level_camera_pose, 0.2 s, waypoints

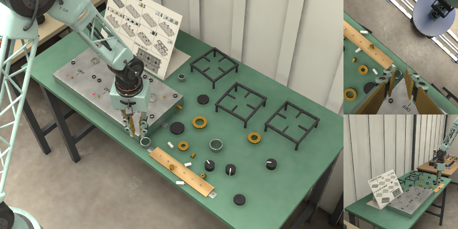R -208 1289 979, -2 100 1, -99 -2 16, 27. Camera 1435, -5 78 63, 100 6 0
R448822495498600501401498516027

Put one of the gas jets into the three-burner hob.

R457829487500600500400500508027
